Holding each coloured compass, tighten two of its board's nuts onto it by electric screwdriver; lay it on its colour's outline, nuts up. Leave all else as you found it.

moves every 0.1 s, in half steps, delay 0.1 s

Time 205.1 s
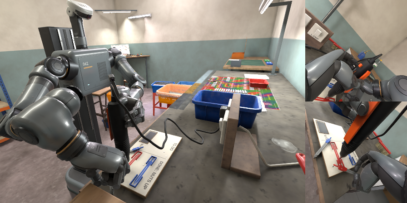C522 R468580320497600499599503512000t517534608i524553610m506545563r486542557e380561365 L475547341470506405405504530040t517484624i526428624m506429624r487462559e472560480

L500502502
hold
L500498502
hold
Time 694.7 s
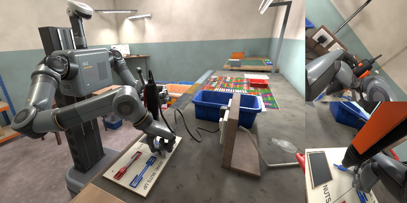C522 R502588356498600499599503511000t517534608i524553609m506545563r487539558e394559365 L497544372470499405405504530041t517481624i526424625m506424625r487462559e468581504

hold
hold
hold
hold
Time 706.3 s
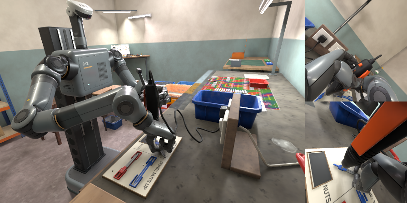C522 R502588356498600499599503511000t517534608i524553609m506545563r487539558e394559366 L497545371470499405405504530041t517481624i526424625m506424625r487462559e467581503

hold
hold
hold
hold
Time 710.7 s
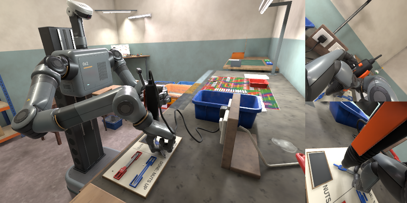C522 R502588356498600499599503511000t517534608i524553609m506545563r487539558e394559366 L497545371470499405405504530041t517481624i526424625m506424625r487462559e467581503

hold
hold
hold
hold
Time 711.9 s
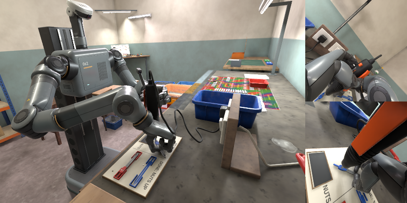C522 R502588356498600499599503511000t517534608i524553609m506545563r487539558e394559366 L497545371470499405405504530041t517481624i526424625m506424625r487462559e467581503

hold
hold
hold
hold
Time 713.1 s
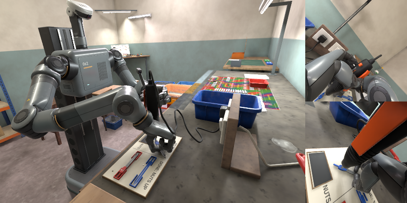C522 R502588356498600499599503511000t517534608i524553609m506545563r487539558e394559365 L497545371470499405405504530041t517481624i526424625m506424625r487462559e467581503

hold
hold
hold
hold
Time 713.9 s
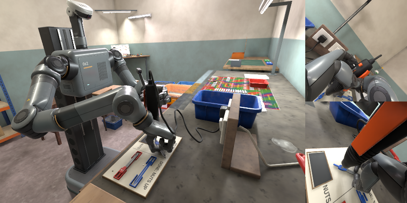C522 R502588356498600499599503511000t517534608i524553609m506545563r487539558e394559365 L497545371470499405405504530041t517481624i526424625m506424625r487462559e467581503

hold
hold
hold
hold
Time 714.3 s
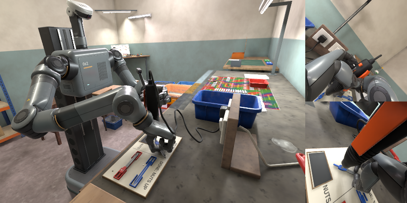C522 R502588356498600499599503511000t517534608i524553609m506545563r487539558e394559365 L497545371470499405405504530041t517481624i526424625m506424625r487462559e467581503

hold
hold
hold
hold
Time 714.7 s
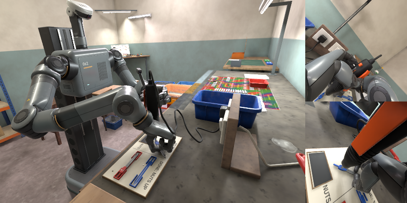C522 R502588356498600499599503511000t517534608i524553609m506545563r487539558e394559365 L497545371470499405405504530041t517481624i526424625m506424625r487462559e467581503

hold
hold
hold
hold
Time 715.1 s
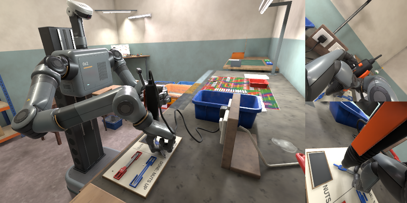C522 R502588356498600499599503511000t517534608i524553609m506545563r487539558e394559366 L497545371470499405405504530041t517481624i526424625m506424625r487462559e467581503

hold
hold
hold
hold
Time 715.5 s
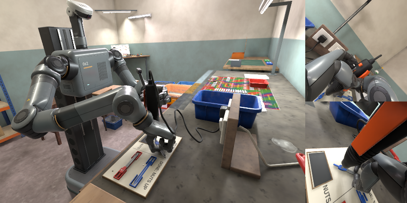C522 R502588356498600499599503511000t517534608i524553609m506545563r487539558e394559365 L497545371470499405405504530041t517481624i526424625m506424625r487462559e467581503

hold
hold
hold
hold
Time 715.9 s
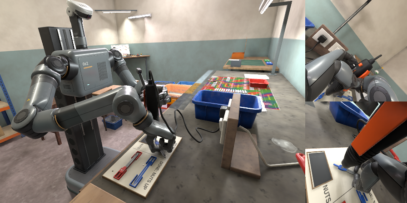C522 R502588356498600499599503511000t517534608i524553609m506545563r487539558e394559366 L497545371470499405405504530041t517481624i526424625m506424625r487462559e467581503

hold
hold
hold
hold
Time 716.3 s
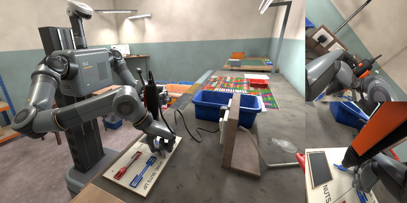C522 R502588356498600499599503511000t517534608i524553609m506545563r487539558e394559365 L497545371470499405405504530041t517481624i526424625m506424625r487462559e467581503

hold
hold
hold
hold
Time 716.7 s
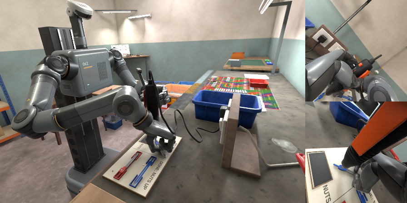C522 R502588356498600499599503511000t517534608i524553609m506545563r487539558e394559365 L497545371470499405405504530041t517481624i526424625m506424625r487462559e467581503

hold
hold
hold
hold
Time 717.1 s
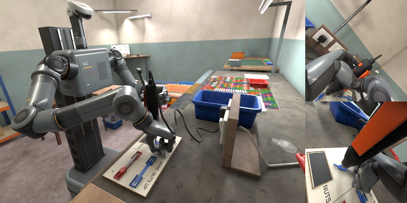C522 R502588356498600499599503511000t517534608i524553609m506545563r487539558e394559366 L497545371470499405405504530041t517481624i526424625m506424625r487462559e467581503

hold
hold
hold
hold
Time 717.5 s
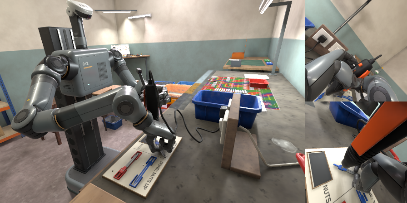C522 R502588356498600499599503511000t517534608i524553609m506545563r487539558e394559365 L497545371470499405405504530041t517481624i526424625m506424625r487462559e467581503

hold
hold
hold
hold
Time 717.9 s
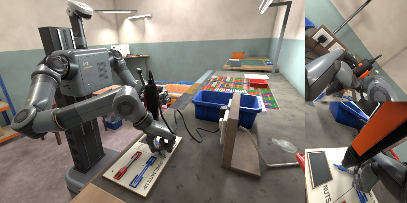C522 R502588356498600499599503511000t517534608i524553609m506545563r487539558e394559365 L497545371470499405405504530041t517481624i526424625m506424625r487462559e467581503

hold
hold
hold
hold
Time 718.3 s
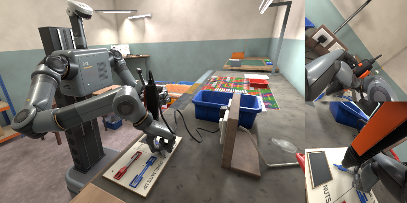C522 R502588356498600499599503511000t517534608i524553609m506545563r487539558e394559366 L497545371470499405405504530041t517481624i526424625m506424625r487462559e467581503

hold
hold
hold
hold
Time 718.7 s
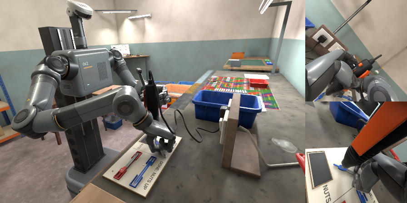C522 R502588356498600499599503511000t517534608i524553609m506545563r487539558e394559365 L497545371470499405405504530041t517481624i526424625m506424625r487462559e467581503

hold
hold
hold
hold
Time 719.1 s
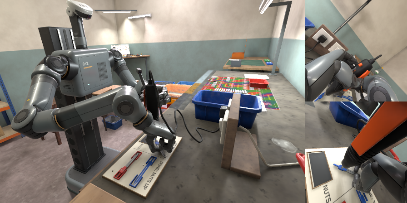C522 R502588356498600499599503511000t517534608i524553609m506545563r487539558e394559365 L497545371470499405405504530041t517481624i526424625m506424625r487462559e467581503

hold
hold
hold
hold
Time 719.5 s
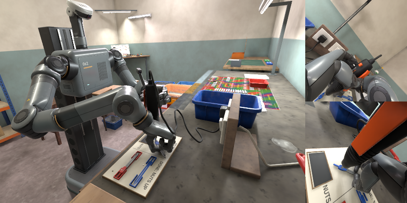C522 R502588356498600499599503511000t517534608i524553609m506545563r487539558e394559365 L497545371470499405405504530041t517481624i526424625m506424625r487462559e467581503

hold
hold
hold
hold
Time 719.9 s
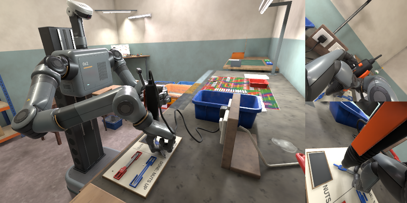C522 R502588356498600499599503511000t517534608i524553609m506545563r487539558e394559365 L497545371470499405405504530041t517481624i526424625m506424625r487462559e467581503

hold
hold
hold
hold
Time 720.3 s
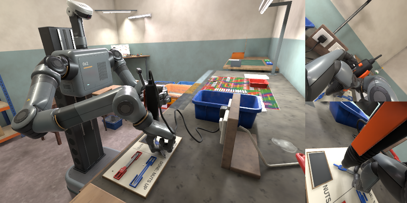C522 R502588356498600499599503511000t517534608i524553609m506545563r487539558e394559365 L497545371470499405405504530041t517481624i526424625m506424625r487462559e467581503

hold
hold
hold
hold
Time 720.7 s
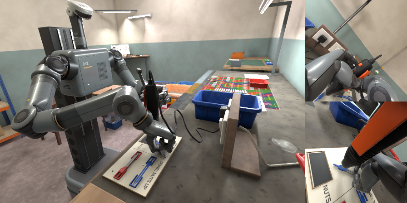C522 R502588356498600499599503511000t517534608i524553609m506545563r487539558e394559365 L497545371470499405405504530041t517481624i526424625m506424625r487462559e467581503

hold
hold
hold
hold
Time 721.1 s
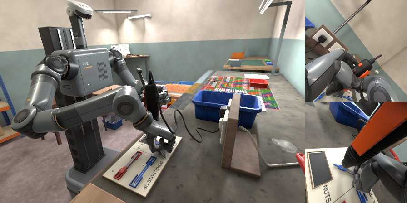C522 R502588356498600499599503511000t517534608i524553609m506545563r487539558e394559365 L497545371470499405405504530041t517481624i526424625m506424625r487462559e467581503

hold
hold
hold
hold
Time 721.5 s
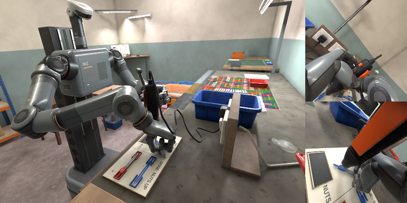C522 R502588356498600499599503511000t517534608i524553609m506545563r487539558e394559365 L497545371470499405405504530041t517481624i526424625m506424625r487462559e467581503

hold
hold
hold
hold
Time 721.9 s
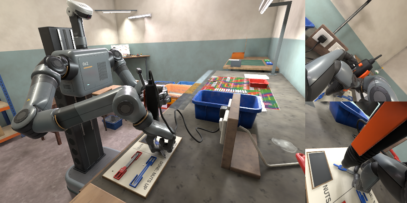C522 R502588356498600499599503511000t517534608i524553609m506545563r487539558e394559365 L497545371470499405405504530041t517481624i526424625m506424625r487462559e467581503

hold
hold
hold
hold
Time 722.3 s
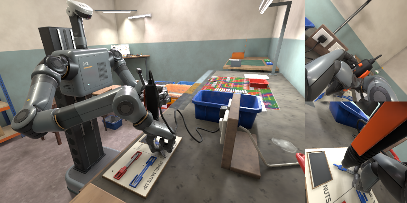C522 R502588356498600499599503511000t517534608i524553609m506545563r487539558e394559365 L497545371470499405405504530041t517481624i526424625m506424625r487462559e467581503

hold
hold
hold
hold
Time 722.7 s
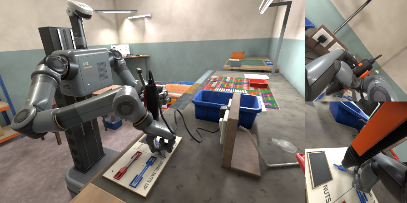C522 R502588356498600499599503511000t517534608i524553609m506545563r487539558e394559365 L497545371470499405405504530041t517481624i526424625m506424625r487462559e467581503

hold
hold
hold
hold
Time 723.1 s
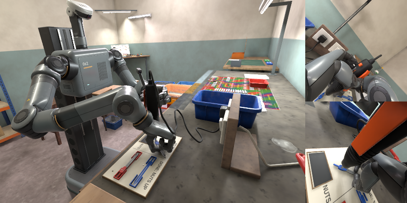C522 R502588356498600499599503511000t517534608i524553609m506545563r487539558e394559365 L497545371470499405405504530041t517481624i526424625m506424625r487462559e467581503

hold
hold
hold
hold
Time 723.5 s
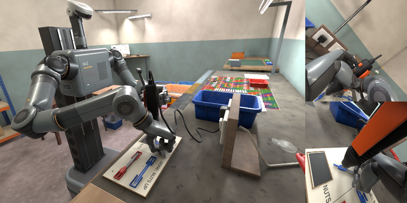C522 R502588356498600499599503511000t517534608i524553609m506545563r487539558e394559365 L497545371470499405405504530041t517481624i526424625m506424625r487462559e467581503

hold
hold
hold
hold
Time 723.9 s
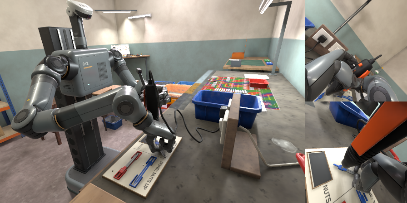C522 R502588356498600499599503511000t517534608i524553609m506545563r487539558e394559365 L497545371470499405405504530041t517481624i526424625m506424625r487462559e467581503

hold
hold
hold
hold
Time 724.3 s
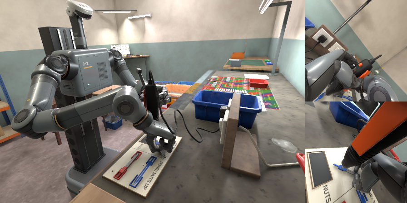C522 R502588356498600499599503511000t517534608i524553609m506545563r487539558e394559365 L497545371470499405405504530041t517481624i526424625m506424625r487462559e467581503

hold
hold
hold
L500496502
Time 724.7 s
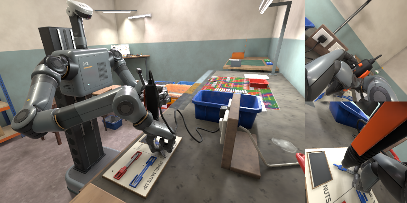C522 R502588356498600499599503511000t517534608i524553609m506545563r487539558e394559365 L497545371470499405405504530041t517481624i526424625m506424625r487462559e467581503

L498494502
L498494500
hold
hold
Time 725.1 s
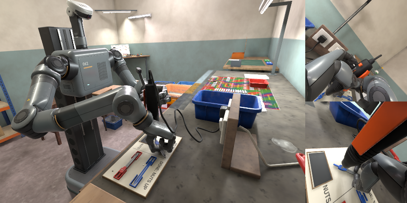C522 R502588356498600499599502511000t517534608i524553609m506545563r487539558e394559365 L497544371470499405405504530041t517481624i526424625m506424625r487462559e467581503

hold
hold
hold
L502496500t500497500i500501500m500501500r500498508
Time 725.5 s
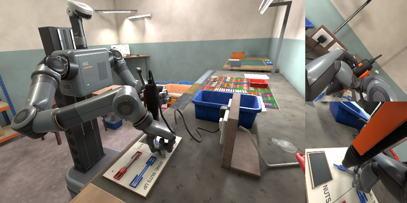C522 R502588356498600499599503511000t517534608i524553609m506545563r487539558e394559365 L497544371470499405405504530041t517481624i526424625m506424625r487462559e467581503

L504498500t501484497i499508499m500507499r500498506
L506498501t502470492i499514497m500513496r500498502
L506498499t505461487i498519496m500518494r500500497
Lr500500497
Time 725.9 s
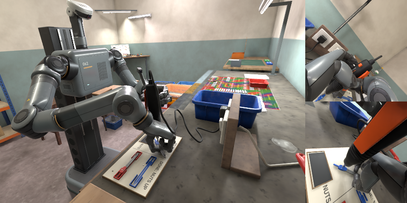C522 R502588356498600499599503511000t517534608i524553609m506545563r487539558e394559365 L498544371470499405405504530039t515480624i526425625m506424625r487460563e468580503

L504498500r500500497
L502498500i498518495m500518494r500500497
hold
Lr500499498
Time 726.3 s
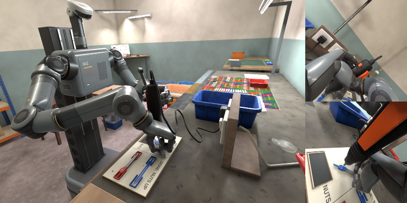C522 R502588356498600499599503511000t517534608i524553609m506545563r487539558e394559365 L498544371470499405405504530038t515479624i526425625m506425624r487460559e468580503

hold
hold
Lt507464487r500499499
hold
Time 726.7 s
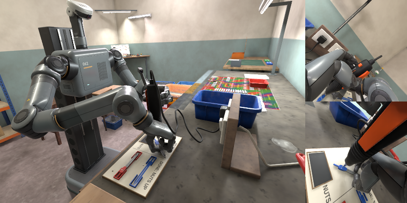C522 R502588356498600499599503511000t517534608i524553609m506545563r487539558e394559365 L498544371470499405405504530037t515479624i526425624m506425624r487459558e468580503

Lr500503501
hold
Lt506465488
Li498519496r500501501
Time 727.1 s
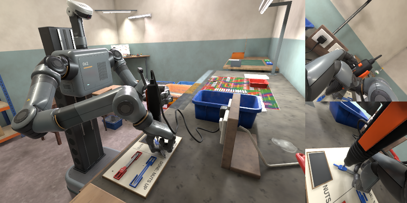C522 R502588356498600499599503511000t517534608i524553609m506545563r487539558e394559365 L498544371470499405405504530037t516478624i526425624m506425624r487462559e468580503

hold
hold
hold
hold
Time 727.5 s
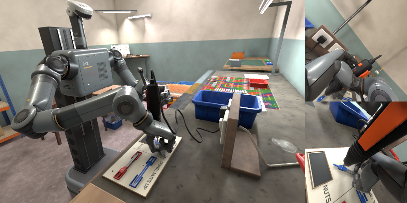C522 R502588356498600499599503511000t517534608i524553609m506545563r487539558e394559365 L498544371470499405405504530037t516478624i526425625m506425624r487462560e468580503

hold
hold
hold
hold
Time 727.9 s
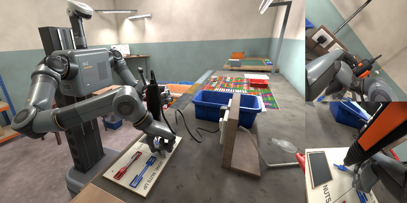C522 R502588356498600499599503511000t517534608i524553609m506545563r487539558e394559365 L498544371470499405405504530037t516478624i526425625m506425624r487462560e468580503

hold
hold
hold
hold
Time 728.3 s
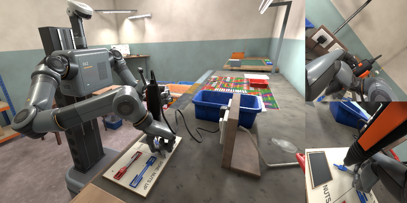C522 R502588356498600499599503511000t517534608i524553609m506545563r487539558e394559365 L498544371470499405405504530037t516478624i526425625m506425624r487462560e468580503

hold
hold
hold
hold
